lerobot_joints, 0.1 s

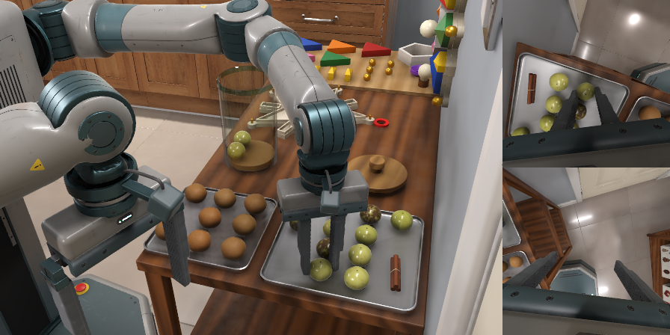R joints 102 41 -86 100 100 -99 77, 605 -221 166, 0 0 -100, -27 -96 0, 128. L joints 94 13 -100 64 97 -84 -5, 737 62 31, 0 0 -100, -83 -56 0, 37. Torso joints 580. Base. Camera 925 -511 636, -39 73 -56, 90 44 -5
{"right_j1.pos": 101.5, "right_j2.pos": 40.6, "right_j3.pos": -86.3, "right_j4.pos": 100.1, "right_j5.pos": 100.4, "right_j6.pos": -99.4, "right_j7.pos": 76.6, "right_grip.pos": 100, "left_j1.pos": 94.5, "left_j2.pos": 12.7, "left_j3.pos": -99.6, "left_j4.pos": 64.3, "left_j5.pos": 97.4, "left_j6.pos": -83.8, "left_j7.pos": -4.8, "left_grip.pos": 29, "t1.pos": 579.9, "forward.pos": 0.0, "left.pos": 0.0, "turn_left.pos": 0.0}

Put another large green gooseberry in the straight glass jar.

{"right_j1.pos": 101.5, "right_j2.pos": 40.6, "right_j3.pos": -86.3, "right_j4.pos": 100.1, "right_j5.pos": 100.4, "right_j6.pos": -99.4, "right_j7.pos": 76.6, "right_grip.pos": 100, "left_j1.pos": 94.6, "left_j2.pos": 12.5, "left_j3.pos": -99.6, "left_j4.pos": 64.1, "left_j5.pos": 97.5, "left_j6.pos": -84.1, "left_j7.pos": -4.8, "left_grip.pos": 27, "t1.pos": 579.9, "forward.pos": 0.0, "left.pos": 0.1, "turn_left.pos": 0.0}
